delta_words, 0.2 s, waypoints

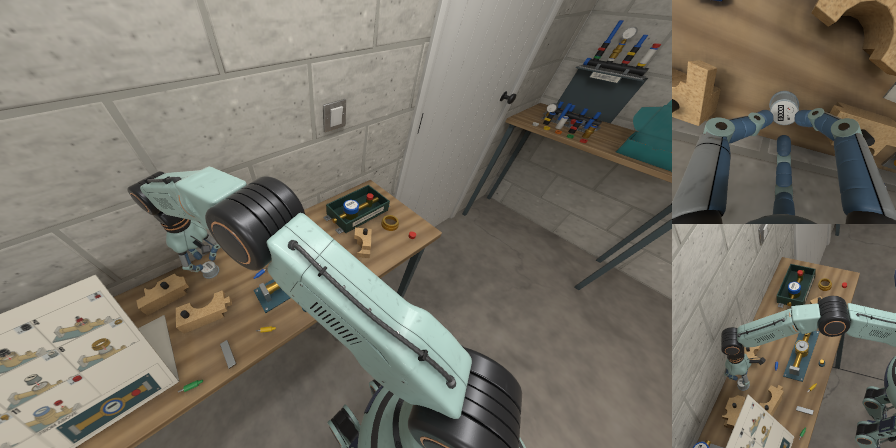R -392 587 411, 0 100 0, -90 0 -43, 30, tips 0 -23 147, 19 12 146, -20 11 147. Base. Camera 655, 0 73 69, 100 0 0

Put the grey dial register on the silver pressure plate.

R left 1 down 22 away 1 tipaway 0 open 21t500489500i510505500m491505500 B500500500
